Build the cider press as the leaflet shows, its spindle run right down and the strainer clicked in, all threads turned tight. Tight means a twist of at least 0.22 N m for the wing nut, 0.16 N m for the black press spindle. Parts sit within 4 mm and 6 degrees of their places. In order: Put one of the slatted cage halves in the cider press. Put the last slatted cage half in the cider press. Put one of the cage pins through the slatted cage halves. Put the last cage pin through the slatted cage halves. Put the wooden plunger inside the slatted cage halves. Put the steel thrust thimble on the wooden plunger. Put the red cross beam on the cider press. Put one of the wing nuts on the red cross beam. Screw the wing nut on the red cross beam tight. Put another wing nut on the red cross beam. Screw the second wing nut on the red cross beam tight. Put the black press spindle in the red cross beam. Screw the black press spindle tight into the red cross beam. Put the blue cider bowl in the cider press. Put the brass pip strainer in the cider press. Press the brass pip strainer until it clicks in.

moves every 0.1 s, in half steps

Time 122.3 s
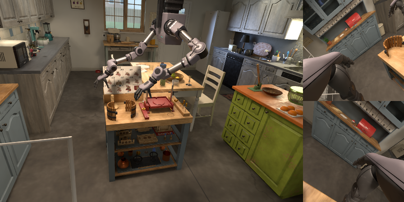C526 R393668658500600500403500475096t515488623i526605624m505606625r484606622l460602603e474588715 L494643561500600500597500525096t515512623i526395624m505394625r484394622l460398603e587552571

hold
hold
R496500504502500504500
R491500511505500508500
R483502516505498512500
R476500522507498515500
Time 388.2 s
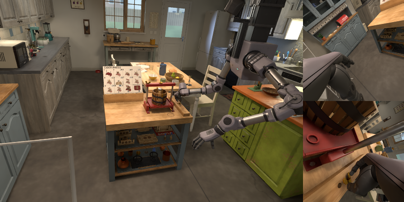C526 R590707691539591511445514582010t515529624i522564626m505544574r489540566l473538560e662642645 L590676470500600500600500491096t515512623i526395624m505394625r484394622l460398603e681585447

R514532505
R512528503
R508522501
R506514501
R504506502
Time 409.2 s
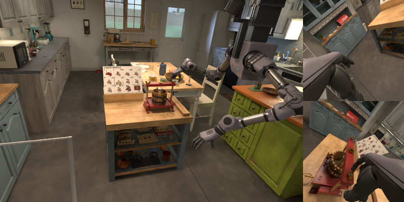C526 R572651693498600500400498507039t515510624i524584626m505544574r489540566l473538559e674628688 L590676469500600500600500491096t515512623i526395624m505394625r484394622l460398603e681585447

R490498503t500509500i499491500
R492500503t500510500i499490500
R492500503t500509500i499494500
R492498503t500501500i499493499
R492498503t500502500
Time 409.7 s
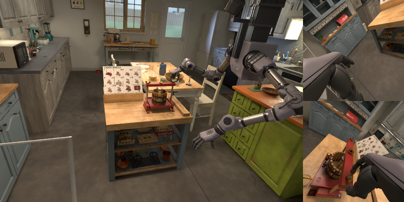C526 R569651693498600500400498508022t515521625i523573626m505544574r489540566l473538559e672629686 L590676469500600500600500491096t515512623i526395624m505394625r484394622l460398603e681585447

R494498503500502500500i499495499
R494498503500508500500t500508498i499491498m500500499r500500499l500500499
R496498502500516500500t501514497i499484496m500500497r500500497l500500497
R498498502500530500500t501517496i498481495
R500500502502542500500t502512497i499486496m500500497r500500497l500500498
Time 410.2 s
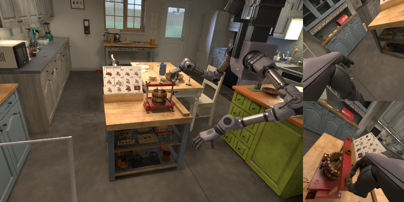C526 R568651693498600499402498519006t515533622i522563624m505544571r489540563l473538557e669631682 L590676469500600500600500491096t515512623i526395624m505394625r484394622l460398603e681585447

R502500502502552500500t501504499i499494498m500500497r500500497l500500498
R504500502500556500500t501496501i500498499m500500497l500500498
R506500501500556500500t501493502i500501500m500500497r500500497l500500498
R506500499502556498500t501492503i500502501m500500497l500501498
R506500499502552498500t502491503i500503501r500501499
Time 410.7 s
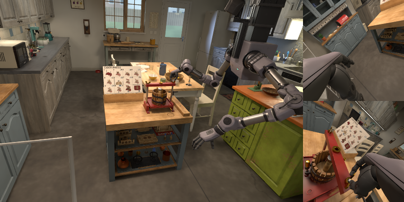C526 R568651693498600500421498561002t513537621i522562624m505544567r489540559l473538554e661638665 L590676469500600500600500491096t515512623i526395624m505394625r484394622l460398603e681585447

R506500499502546498500i500503501m500500501l500501500
R506502501502540500500t504490503i500504501m500500502r500501502l500500501
R506502501502536500500t504489503m500500503r500500503l500500502
R508502501500530498500m500500503l500499502
R508502501500526498500i501505501r500499502l500499502
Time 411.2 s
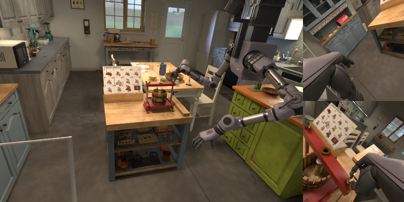C526 R567651693498600501444498583001t509537621i522562625m505544569r489541561l473538555e654638655 L590676469500600500600500491096t515512623i526395624m505394625r484394622l460398603e681585447

R508502501502520498500m500500502r500499502l500500502
Rt507489503
Rm500500502l500500501
Rr500500501
Rt507488503
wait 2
